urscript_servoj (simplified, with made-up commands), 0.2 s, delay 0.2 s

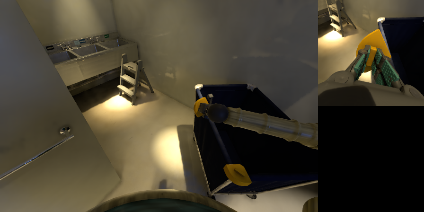R joints 68 73 101 135 27 74 96, 687 -331 230, 79 -13 -60, -31 -93 -21, 15. Torso joints 771. Base. Head -5 42. Camera 134 -8 766, 74 -6 -67, -9 -100 0
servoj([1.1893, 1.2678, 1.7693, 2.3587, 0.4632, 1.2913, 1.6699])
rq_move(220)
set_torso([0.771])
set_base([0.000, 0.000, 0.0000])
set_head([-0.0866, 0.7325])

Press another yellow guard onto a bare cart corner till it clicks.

servoj([1.1891, 1.2676, 1.7693, 2.3588, 0.4614, 1.2909, 1.6706])
rq_move(254)
set_base([0.119, 0.001, 0.0172])
set_head([-0.0880, 0.7323])
